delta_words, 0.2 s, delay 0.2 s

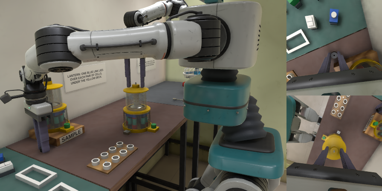R -36 173 867, 0 100 0, -97 0 25, 48. L -361 354 675, 0 100 0, -71 0 70, 27. Base. Camera 367, -1 25 97, 100 2 0

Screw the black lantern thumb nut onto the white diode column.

R right 14 up 45 away 34 ccw 11 L right 1 up 76 away 1 tipaway 0 close 4 B500500500
